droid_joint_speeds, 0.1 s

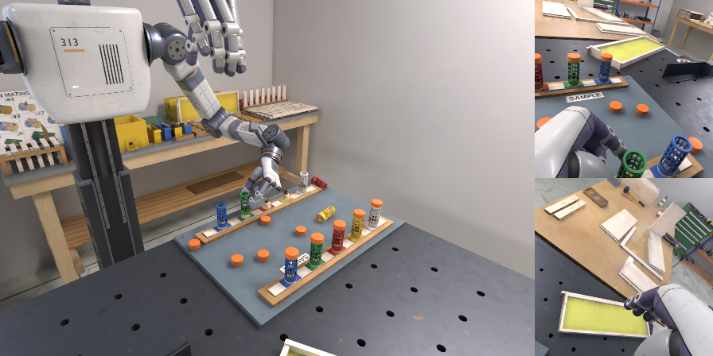R joints 112 10 -88 73 -104 85 -116, 633 30 1337, 0 0 -100, 100 0 0, 96, tips 15 -12 123, 21 106 124, 4 106 125, -13 107 122, -28 104 102. L joints -15 32 11 107 84 -64 -4, 411 250 943, -13 -73 -67, -98 18 0, 12, tips 16 -27 124, 15 -63 126, 7 -45 63, -10 -43 56, -22 -42 51. Torso joints 833. Base. Camera 1039 -214 1378, -69 59 -43, 65 76 1

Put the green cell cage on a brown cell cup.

[0.00, 0.00, 0.00, 0.01, 0.00, 0.00, 0.00, 0.00, 0.000, 0.000, 0.000, 0.000, 0.000, 0.000, 0.000, 0.000, 0.000, 0.000, 0.000, 0.000, 0.000, 0.000, 0.000, 0.00, -0.02, -0.02, -0.06, 0.00, 0.02, -0.07, 1.00, 0.000, 0.000, 0.000, 0.000, 0.000, 0.000, 0.000, 0.000, 0.000, 0.000, 0.000, 0.000, 0.000, 0.000, 0.000, 0.000, 0.000, 0.000, 0.00]
